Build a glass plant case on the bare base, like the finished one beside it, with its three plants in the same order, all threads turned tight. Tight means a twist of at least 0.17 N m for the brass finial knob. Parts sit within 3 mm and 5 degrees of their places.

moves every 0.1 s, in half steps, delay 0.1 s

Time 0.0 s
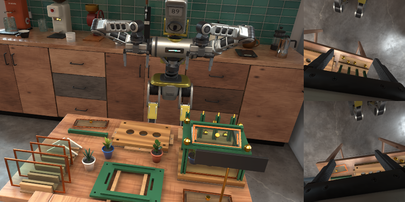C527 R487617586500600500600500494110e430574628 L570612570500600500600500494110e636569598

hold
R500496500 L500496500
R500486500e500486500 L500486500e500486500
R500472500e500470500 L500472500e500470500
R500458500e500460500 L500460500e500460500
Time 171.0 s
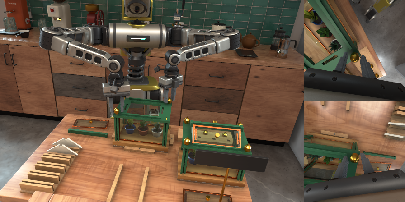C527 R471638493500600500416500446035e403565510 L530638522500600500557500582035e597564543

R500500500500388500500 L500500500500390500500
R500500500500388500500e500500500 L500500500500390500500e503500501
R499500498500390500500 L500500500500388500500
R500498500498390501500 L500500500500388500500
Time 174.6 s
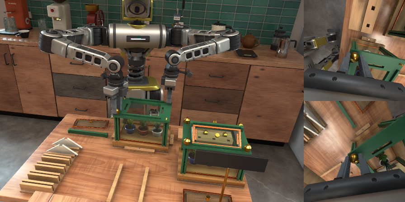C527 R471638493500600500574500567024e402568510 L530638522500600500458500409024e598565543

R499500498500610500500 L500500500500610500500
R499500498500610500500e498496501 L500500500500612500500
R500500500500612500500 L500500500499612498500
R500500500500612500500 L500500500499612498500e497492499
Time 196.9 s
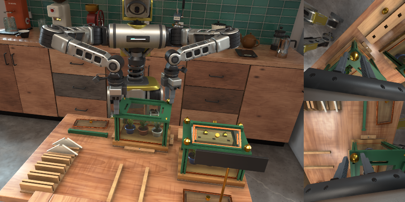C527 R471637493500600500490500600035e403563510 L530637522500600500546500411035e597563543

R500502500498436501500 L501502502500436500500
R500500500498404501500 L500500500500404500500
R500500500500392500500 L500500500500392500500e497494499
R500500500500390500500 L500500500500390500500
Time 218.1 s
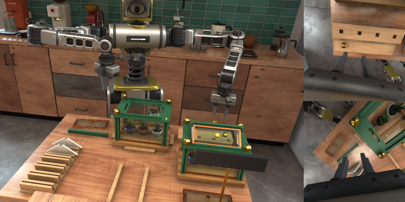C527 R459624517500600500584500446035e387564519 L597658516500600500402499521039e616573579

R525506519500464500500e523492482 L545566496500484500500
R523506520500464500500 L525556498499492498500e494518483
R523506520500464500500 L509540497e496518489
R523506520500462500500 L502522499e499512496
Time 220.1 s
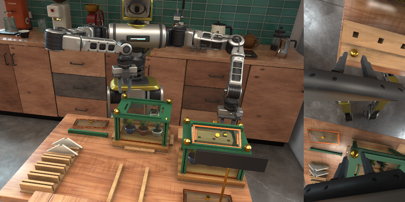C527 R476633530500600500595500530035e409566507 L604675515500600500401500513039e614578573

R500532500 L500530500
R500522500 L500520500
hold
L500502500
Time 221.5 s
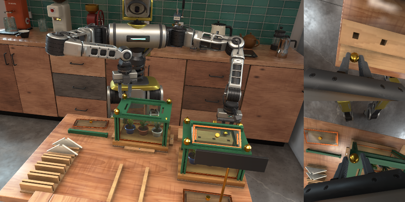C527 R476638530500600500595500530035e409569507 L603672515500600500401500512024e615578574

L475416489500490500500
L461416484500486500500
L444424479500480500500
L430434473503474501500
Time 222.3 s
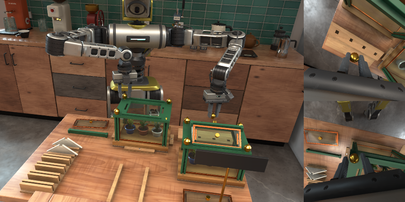C527 R476638530500600500595500530035e409569507 L574644504500600500404500474024e611570565

L406460464500464500500
L406460464501464502500
L408460463501464502500
L408458463498464501500e451470436
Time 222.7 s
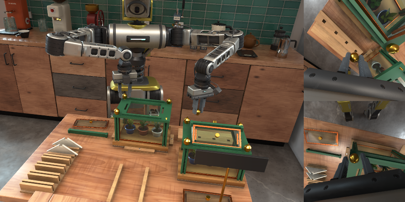C527 R476638530500600500595500530035e409569507 L556636497500600501412500452024e603566550

L408458463498464501500
L406460466500464500500
R500502500 L411464467500464500500
L417468467500468500500
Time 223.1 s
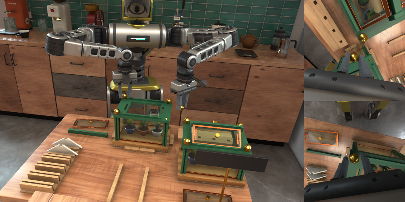C527 R476638530500600500595500530035e409569507 L536628489500600500428500430024e590560536

L432490474500474500500
L454524484498482501500
L478542491499490503500
L492538496
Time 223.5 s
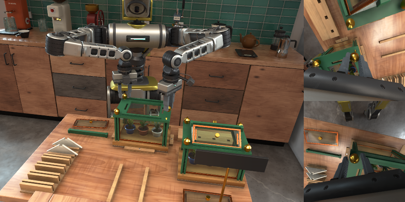C527 R476638530500600500595500530035e409569507 L526632485499600500439500421024e581562530

L499524498500500500500
hold
L500502500
hold
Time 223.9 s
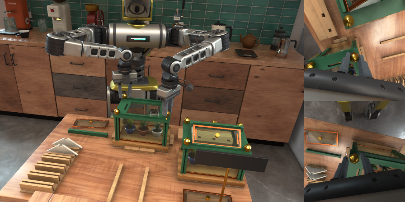C527 R476638530500600500595500530035e409569507 L526634485500600500439500421024e581564529

hold
L501502502
L501506502
L501510502
L500512500
L498510501
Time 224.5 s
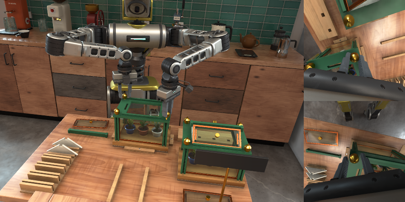C527 R476638530500600500595500530035e409569507 L526636486500600500439500421024e581564529

L500508500
L500508500
L501508502
L501504502
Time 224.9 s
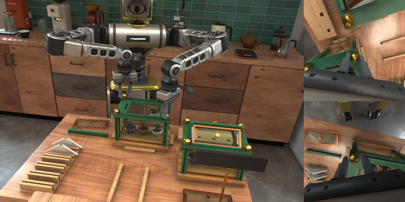C527 R476638530500600500595500530035e409569507 L526637485500600500439500421024e581565529

hold
hold
R500500500500500500465
hold
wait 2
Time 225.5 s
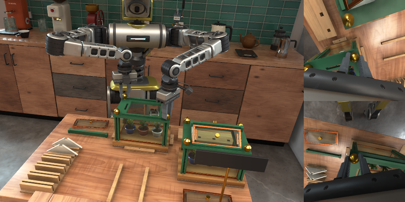C527 R476638530500600500595500530024e409569507 L526637485500600500439500421024e581565529

R500500500500512500500 L501502502500514500500
R500500500500552500500 L501502502500554500500
R500500500500588500500 L500502500500590500500e500500500
R500500500500604500500 L500502500500604500500
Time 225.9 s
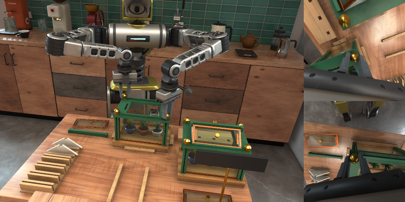C527 R476638530500600500600500505024e409570507 L526637486500600500420500439024e581565529

R500500500500606500500e500502500 L500502500500606500500
R500500500500606500500 L500502500500606500500
R500500500500606500500 L500502500500608500500
R500500500500606500500 L500502500500608500500
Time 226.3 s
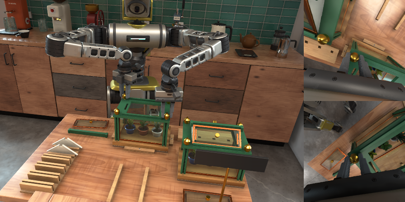C527 R476638530500600500567500426024e409571507 L526638486500600500403500524024e581567529

R500500500500606500500e496502499 L500502500500608500500
R500500500500608500500 L501502502500606500500
R500500500500608500500 L501502502500606500500
R500500500500606500500 L500502500502608499500
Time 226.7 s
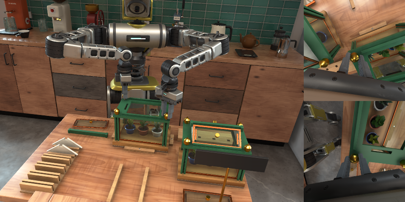C527 R476638530500600500503500400024e408573507 L526638486500600499441500581024e582568529

R500500500500606500500e500500500 L500502500502608499500
R500498500500606500500 L500502500500606500500
R500498500500606500500 L501502502500606500500
R500498500500606500500 L501502502500608500500
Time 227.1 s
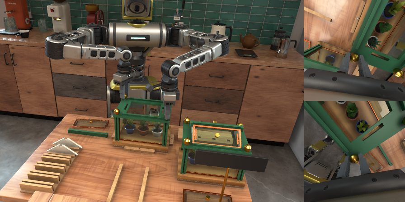C527 R476638530500600500424500434024e408574507 L526638486500600499526501597024e582569529

R500498500500606500500 L500502500502608499500
R500498500500608500500e502502499 L500502500502608499500e497500499
R500498500500608500500 L501502502500606500500
R500498500500606500500 L501502502500606500500
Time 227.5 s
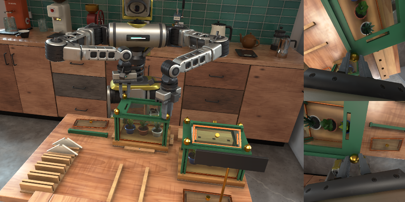C527 R476638530500600500400500498024e408575507 L525638485500600500582500557024e582570529

R500498500500606500500 L501502502502608499500
R500498500501606502500e504500499 L500502500502608499500
R500498500501594502500 L500502500500606500500e500500500
R500498500500554500500 L500502500500606500500
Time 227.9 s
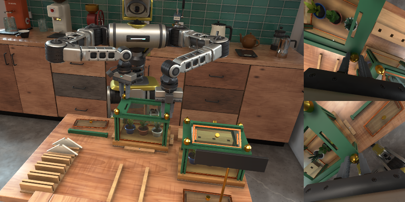C527 R476638530500600500428500569024e408576507 L525638486500600500598500481024e582570529

L500502500500594500500
R500498500500502500500 L500502500500554500500
L500502500500518500500
hold
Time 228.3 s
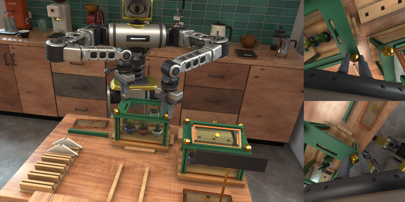C527 R476638530500600500439500579024e408576507 L525638486500600500575500433024e582571529

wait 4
R500496500
hold
hold
L500500500500500500500
hold
hold
hold
R500496500500500500511 L500500500500500500511
hold
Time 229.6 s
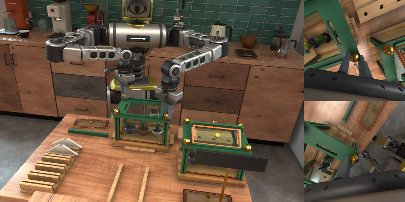C527 R476638530500600500439500579033e408576507 L525638485500600500574500433034e582571529

hold
hold
R500502500500492500500 L500500500500492500500
R500502500500454500500 L500500500500452500500
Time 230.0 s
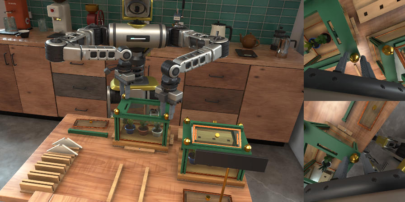C527 R476637530500600500437500578035e408576507 L525638486500600500575500434035e582571529

R500500500500414500500 L500500500500412500500
R500500500500394500500 L500500500500394500500
R500500500500390500500e504488499 L500500500500390500500
R500500500500390500500 L500500500500388500500
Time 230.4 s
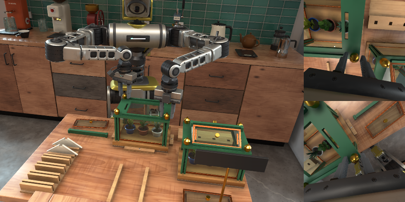C527 R476638530500600500404500527035e408575507 L526638486500600500600500490035e582571529

R500500500500390500500 L500500500500388500500
R500500500500388500500 L500500500500388500500e497492499
R500500500500388500500 L500500500500390500500
R500500500500390500500 L500500500500390500500
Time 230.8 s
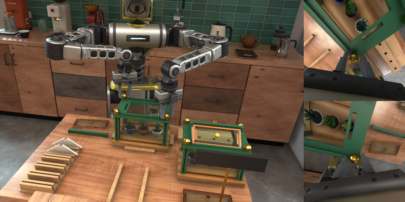C527 R476637530500600500415500448035e408573507 L526638485500600500574500567035e581570529

R500500500500390500500 L501502502500388500500
R500500500500390500500e502486499 L500500500500388500500
R500500500500388500500 L500500500500390500500
R500500500500388500500 L500500500498390501500e501488502
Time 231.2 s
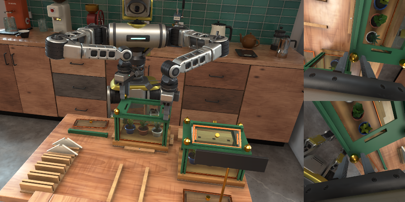C527 R476638530500600500491500400035e409571507 L526638486500600500491500600035e581570529

R500500500500390500500 L500500500500388500500
R500500500500390500500 L500498500500388500500
R500500500500390500500e500494500 L500498500500390500500
R500500500500390500500 L500500500500390500500
